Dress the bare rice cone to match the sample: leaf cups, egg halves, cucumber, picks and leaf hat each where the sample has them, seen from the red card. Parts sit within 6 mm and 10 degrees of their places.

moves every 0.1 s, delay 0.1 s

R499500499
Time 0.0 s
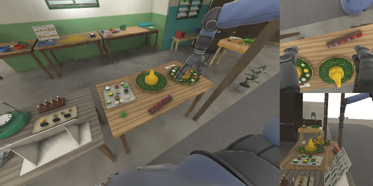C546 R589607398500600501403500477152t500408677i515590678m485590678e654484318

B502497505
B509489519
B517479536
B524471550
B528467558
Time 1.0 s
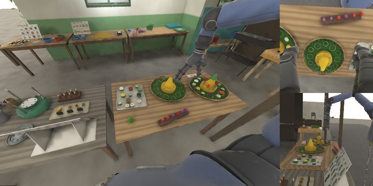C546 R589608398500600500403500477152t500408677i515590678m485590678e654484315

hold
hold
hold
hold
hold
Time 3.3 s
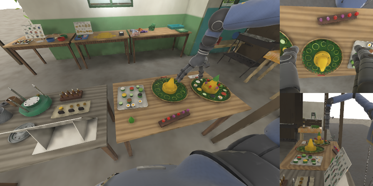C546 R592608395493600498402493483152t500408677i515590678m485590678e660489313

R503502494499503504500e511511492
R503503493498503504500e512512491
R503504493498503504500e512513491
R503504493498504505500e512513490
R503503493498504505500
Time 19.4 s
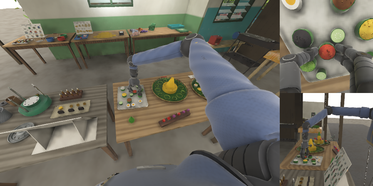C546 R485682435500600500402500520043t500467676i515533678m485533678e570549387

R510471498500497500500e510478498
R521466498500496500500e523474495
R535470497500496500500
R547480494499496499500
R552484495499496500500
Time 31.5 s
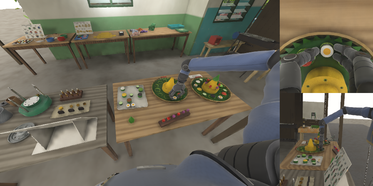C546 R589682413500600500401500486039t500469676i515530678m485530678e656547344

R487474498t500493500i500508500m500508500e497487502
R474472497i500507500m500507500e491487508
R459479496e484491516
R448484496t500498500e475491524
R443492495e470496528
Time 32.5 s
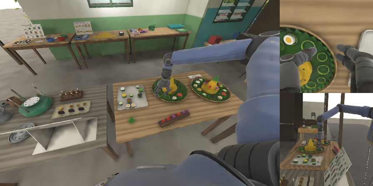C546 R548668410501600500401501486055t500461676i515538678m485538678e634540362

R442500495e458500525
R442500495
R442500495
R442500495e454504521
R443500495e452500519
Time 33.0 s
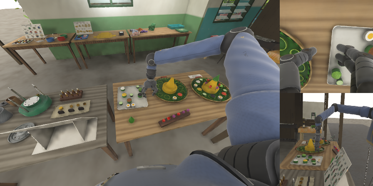C546 R518667408501600500401501486055t500461676i515538678m485538678e611540376

R442500495
R442501495
R443503495
R447506495e452507511
R452508495e457504508
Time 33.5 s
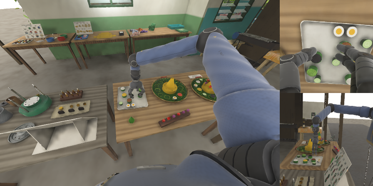C546 R485669406501600499401501486055t500461676i515538678m485538678e579543386

R465510496e469507506
R479511497
R491507499
hold
hold
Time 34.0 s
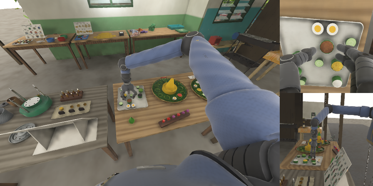C546 R472675405501600500401500486055t500461676i515538678m485538678e569547388

hold
R500505500
R500512501
R499517500
R499518499
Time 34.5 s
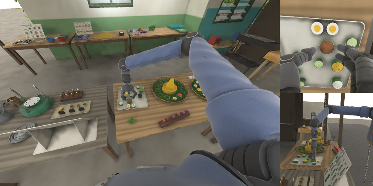C546 R472677405500600500401500486055t500461676i515538678m485538678e569548388

R499516499
R500512499t500504500i500496500m500496500
R500508499t500505500i500495500m500495500
R500504499m500495500
R499502499t500505500i500495500m500495500
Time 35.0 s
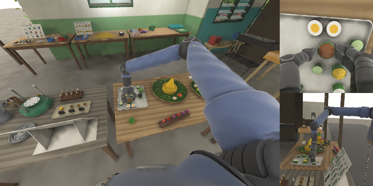C546 R472684405500600500401500486049t500463676i515536678m485535678e568553388

Rt500499500i500495500m500495500
Rt500502500i500499500m500499500
Rt500506498i500497499m500496499
Rt500512497i500494498m500494498
Rt500513497i500492498m500492498
Ri500491498m500491498
R500501499t500512497
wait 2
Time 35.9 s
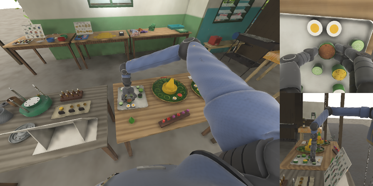C546 R472684405500600500401500486042t500467676i515532678m485532678e568554388

hold
R500491500
R502482502e504485500
R511475510
R521475519
R532480529
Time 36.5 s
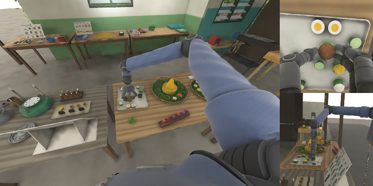C546 R474678407500600500401500486042t500467676i515532678m485532678e571549387

R538487534
R540493536e525493495
R540496537e522493495
R541499537e521496495
R541500537e520499495
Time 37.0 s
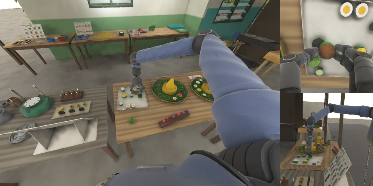C546 R494672425500600500401500486042t500467676i515532678m485532678e584544385

R541499538e516499496
R541500537e514498496
R541500537
R541500536
R541499537
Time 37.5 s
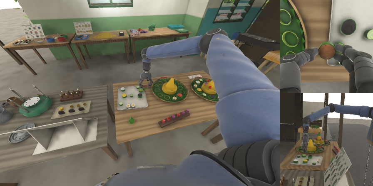C546 R518671447500600499401500486042t500467676i515532678m485532678e594543382

R542500536e504502499
R542500535e504502499
R543499534e501503500
R544500532e500503500
R544499532e498503501
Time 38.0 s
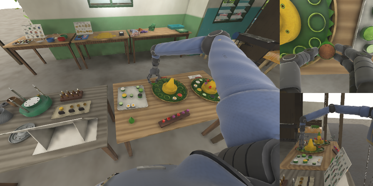C546 R539672465500600499401500486042t500467676i515532678m485532678e596544382

R546499530e495505502
R547499529
R550501524
R551501519
R553499510501500500500
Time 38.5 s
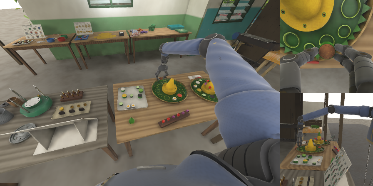C546 R564673481500600499401500486042t500467676i515532678m485532678e594548382

R554501502
R551505496e522511491
R544509495
R530514495
R515513497
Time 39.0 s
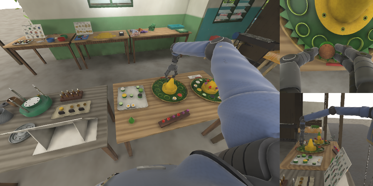C546 R591674483499600500401499486042t500467676i515532678m485532678e603552379

R504509498
hold
hold
hold
hold
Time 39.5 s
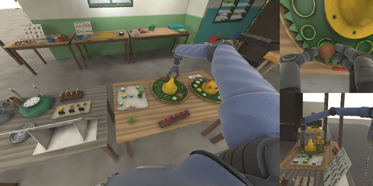C546 R596678482500600500401500486042t500467676i515532678m485532678e604554379

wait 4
R500502498
R500506498
R501511498
R500513498t500508498i500493498m500493498
R499510499t500503500i500498500m500498500
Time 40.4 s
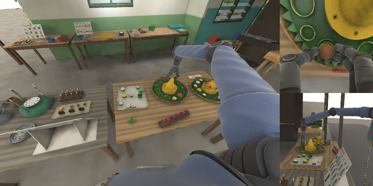C546 R596680482500600500401500486042t500467676i515532678m485532678e604556379

R499504499t500499500i500501500m500501500
Rt500498500i500502500m500502500
Rt500497500i500503500m500503500
Rt500496500i500504500m500504500
hold
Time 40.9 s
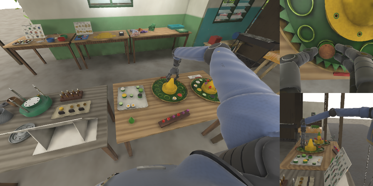C546 R596683482500600500401500486048t500464676i515535678m485534678e604558379

Rm500503500
R499498499
R499491499t500499500
R498481498t500504500i500496500m500495500
R492470497t500505500i500495500
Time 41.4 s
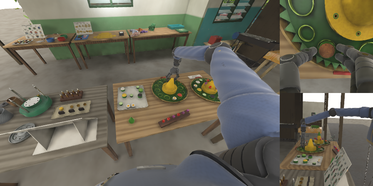C546 R596681482500600500401500486054t500461676i515537678m485538678e604557379

R482463495m500495500
R468467491t500501500i500499500m500499500
R456475488t500505499i500496499m500496499e496481501
R449484487t500502500i500499500m500498500e491487503
R446490487t500505499i500496499m500495499e486492505
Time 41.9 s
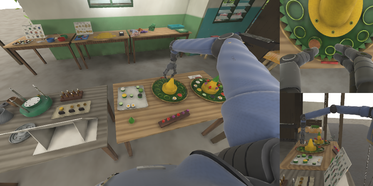C546 R581666479500600501401500486042t500467676i515532678m485532678e608547377

R446496486t500499500i500501500m500501500
R445497486i500500501m500501500
R445500485t500498501
R445500486
R445500486e476499508
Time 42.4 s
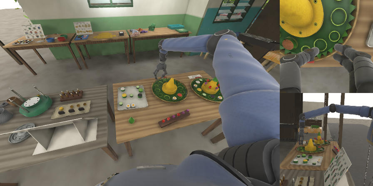C546 R552664472500600500401500486041t500467676i515531678m485531678e601543380

R445499486500500500500
R446499486
R446500486
R446501486
R446502486e469501507
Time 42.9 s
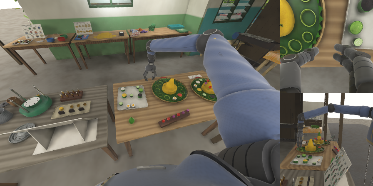C546 R523664465500600500401500486041t500467677i515531678m485531678e589543384

R445505486
R447508487
R453514488
R461519489
R475520493
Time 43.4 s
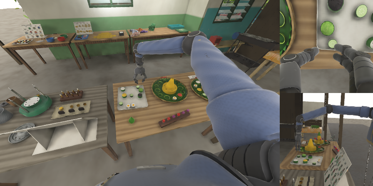C546 R497668459500600500401500486041t500467677i515531678m485531678e572546387

R488518496
R497511498
hold
R499500499
hold
R499501499
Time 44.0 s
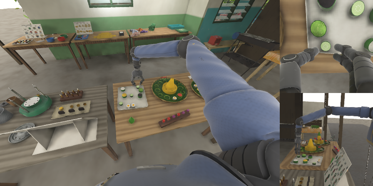C546 R492674458500600500401500486041t500467677i515531678m485531678e566551388

R501505499
R503511498
R502516498e497507501
R500518499
R499515499
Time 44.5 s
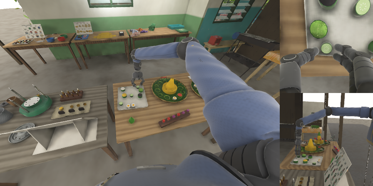C546 R493680457500600500401500486041t500467677i515531678m485531678e566554388

R499512499t500504500i500495500m500497501
R499507499t500505500i500494500m500496501
R499504498t500505500i500494500m500495500
Rt500505500i500494500m500494500
Rt500501500i500498500m500494500
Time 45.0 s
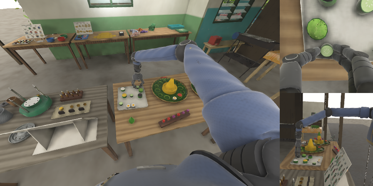C546 R493684457500600500401500486031t500472677i515526679m485526678e565557388

R500500499m500494500
Rt500502499i500497499m500499499
Rt500507498i500494498m500497498
Rt500511497i500492498m500495498
Ri500492498m500494498
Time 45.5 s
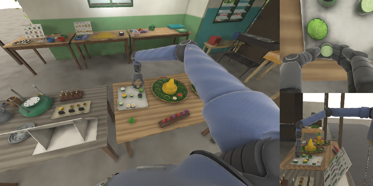C546 R493684457500600500401500486029t500473677i515525678m485524678e565557388

R500500499
Ri500491497m500493498
Rt500509497
hold
Rt500510497
R500495499m500493498
R500487499500499500500
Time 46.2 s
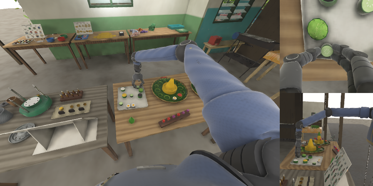C546 R493684458500600500401500486028t500474677i515524678m485524678e565557388

R507479502
R519475506500498500500t500511497m500492498
R534476511500498500500t500511496i500490497
R544483514500497500500e523486497
R549491516500497500500
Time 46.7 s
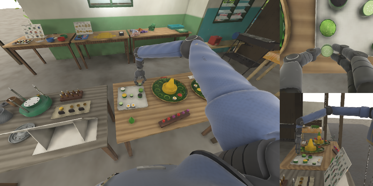C546 R501674460500600500401500483027t500474677i515524678m485523678e572551387

R551494518500497500500t500511496
R553499517500498499500m500491497
R552498517500498499500
R551498517500498499500e516498496
R551499517500497500500e515498497
